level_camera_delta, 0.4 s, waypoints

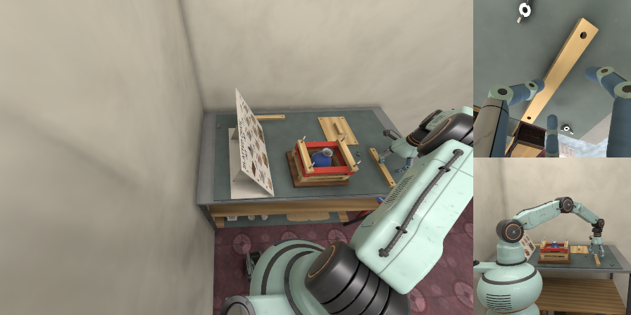R 708 680 417, 1 100 0, 100 -1 3, 75, tips 0 -21 147, 50 29 147, -50 29 147. Base. Camera 737, 0 84 54, 100 0 0

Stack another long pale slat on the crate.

R496530502501499500501i500500500m500500500 B500500500
